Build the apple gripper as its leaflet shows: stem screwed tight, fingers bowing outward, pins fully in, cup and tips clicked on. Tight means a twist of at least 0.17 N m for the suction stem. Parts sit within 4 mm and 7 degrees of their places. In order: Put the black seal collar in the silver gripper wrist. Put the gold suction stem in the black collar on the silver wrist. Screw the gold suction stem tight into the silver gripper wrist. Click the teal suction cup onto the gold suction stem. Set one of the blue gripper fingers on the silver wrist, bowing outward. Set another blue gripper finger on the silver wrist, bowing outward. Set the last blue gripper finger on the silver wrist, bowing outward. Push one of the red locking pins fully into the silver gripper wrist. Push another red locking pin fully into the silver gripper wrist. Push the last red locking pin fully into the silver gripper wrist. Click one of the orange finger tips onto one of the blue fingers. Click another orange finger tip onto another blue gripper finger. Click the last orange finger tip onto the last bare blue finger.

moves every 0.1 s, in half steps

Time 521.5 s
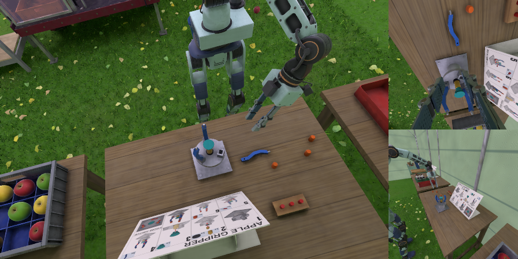C559 R535659349456588484528497404040e525563429

R560578496493500537504
R558588496491500535500
R556592499491498533500
R552594499493498531497
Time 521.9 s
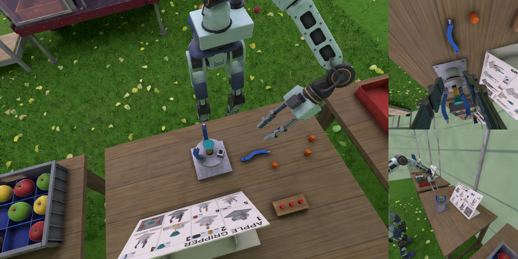C559 R548677348435573480528499404044e547583422

R548594497493500529500
R534592497494500525500
R518586496496498518500
R502568496497498510500
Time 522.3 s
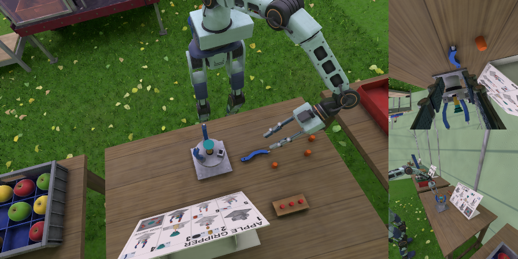C559 R556698348422558478528500404041e561612421

R494546497
R494524497
hold
hold
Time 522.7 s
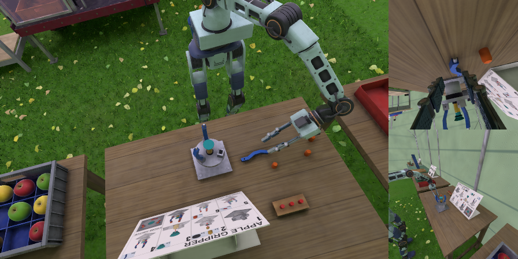C559 R555704347421557477528500404041e562618421

hold
hold
R483512494500500498493
R467526489500500498489e478504484
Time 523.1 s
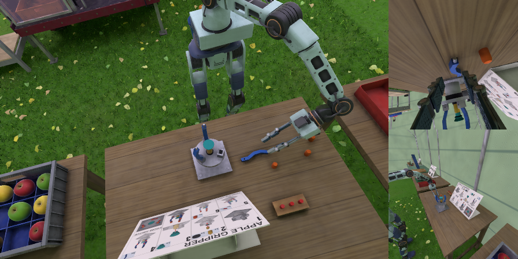C559 R554705347422558476529500404040e561617420

R458530486
R463528487
R469524491498500500500
R475520494
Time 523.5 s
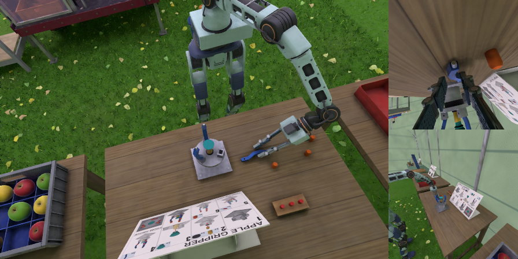C559 R546711344422558476528499404030e557620417

R485512495
hold
hold
R500500500500500498470
